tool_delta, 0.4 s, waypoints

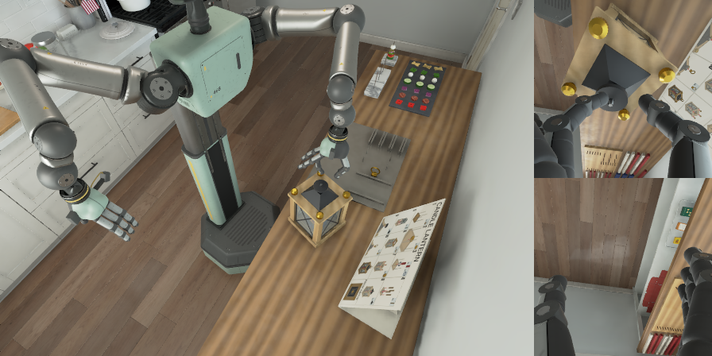R -492 765 437, 1 100 0, 97 -1 -25, 126, tips 0 -75 145, 23 74 147, 0 74 147, -23 74 147. L 164 887 688, -9 98 -16, 93 2 -37, 34, tips 0 27 145, 23 -102 129, 0 -24 147, -23 -100 131. Base. Camera 1188, -5 80 60, 100 6 0

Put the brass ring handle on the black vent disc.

R500501500500500500500m500500500r500500500 L586546522498505455494t500498500i500499500m500502500r500499499 B500500500
